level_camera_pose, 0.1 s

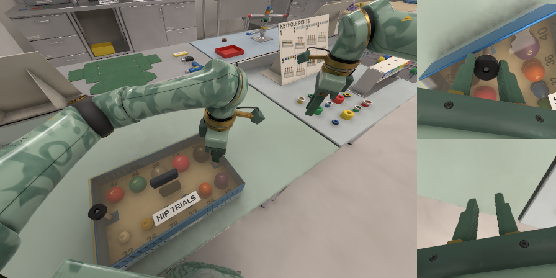R 322 296 377, 1 100 0, 46 0 89, 24. L 24 352 248, 0 100 0, -17 0 -98, 30. Base. Camera 458, 0 76 65, 100 0 0
R580574344501600500546500589024 L506588312500600500483500402030 B500500500

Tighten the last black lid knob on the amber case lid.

L506588312500600500511500401050
